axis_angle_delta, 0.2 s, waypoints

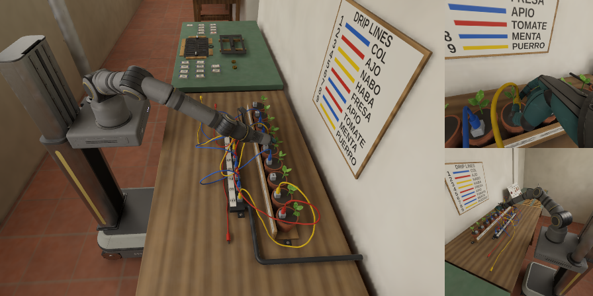R 692 -160 943, 42 55 -72, 81 -59 2, 3, tips 15 28 90, 16 49 92, 5 38 53. Base. Camera 477 -878 1613, 4 71 -70, 100 -5 0

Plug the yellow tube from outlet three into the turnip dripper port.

position: 0.0 0.0 0.1; rotation: 0.09 -0.05 0.99 0.2; gripper: 0.0; thumb: 0.1 0.5 -0.2; index: 0.1 -0.5 -0.3; middle: 0.0 -0.1 0.1
base: 0.0 0.1 0.0
